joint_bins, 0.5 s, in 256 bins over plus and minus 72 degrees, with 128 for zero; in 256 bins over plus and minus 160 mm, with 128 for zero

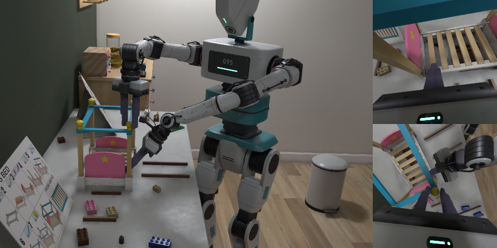R joints 101 5 -99 37 -77 94 -155, 618 -102 275, 0 0 -100, -13 99 0, 35. L joints 83 -1 -117 64 72 -29 -144, 589 -141 69, 41 -46 -79, -74 -67 0, 0. Torso joints 387. Base. Camera 1603 900 772, -75 -57 -33, -62 78 6

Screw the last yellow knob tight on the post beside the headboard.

128 128 129 128 128 128 116 0 128 128 128 128 128 128 128 0 128 128 128 128
